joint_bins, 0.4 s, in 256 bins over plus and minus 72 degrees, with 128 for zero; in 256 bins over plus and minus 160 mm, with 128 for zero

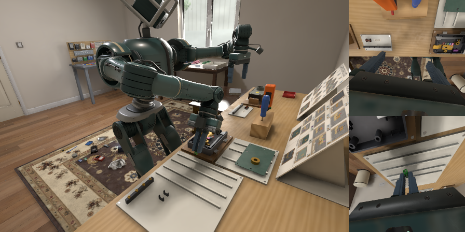R joints 92 25 -110 102 -100 102 167, 425 -181 72, 1 -53 -85, 100 2 0, 10. L joints 89 55 -68 113 -81 110 -132, 401 237 245, -1 0 -100, -22 -98 0, 110. Torso joints 379. Base. Camera 699 -649 454, -57 71 -42, 79 61 -3

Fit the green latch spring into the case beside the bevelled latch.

123 107 132 112 132 131 133 0 128 128 128 128 128 128 128 255 128 128 128 128
